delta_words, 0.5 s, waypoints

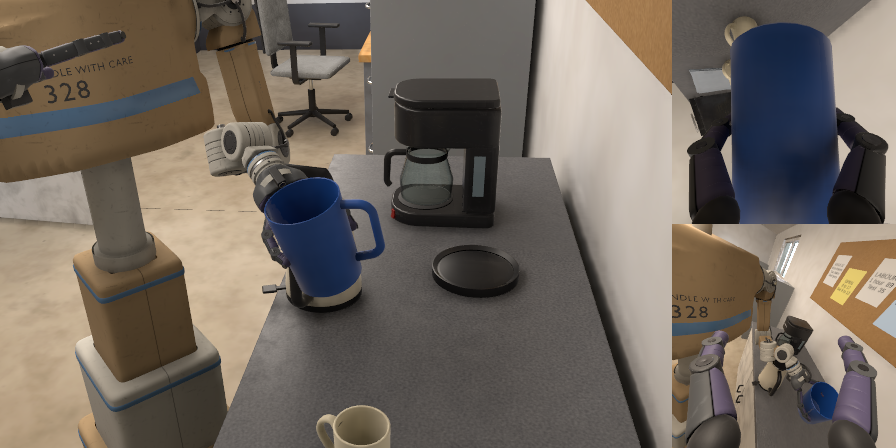R -351 211 908, 43 7 90, 84 -38 -38, 126, tips 0 -74 146, 0 74 147. L -51 506 913, 50 42 -76, 87 -27 42, 100, tips 0 59 146, 0 -58 147. Camera 784, -2 46 89, 100 4 0

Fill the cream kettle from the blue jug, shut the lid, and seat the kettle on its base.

R right 0 tipaway 0 L left 54 down 110 near 6 tipnear 5 ccw 3 tipleft 9 close 14t500468499i500548493
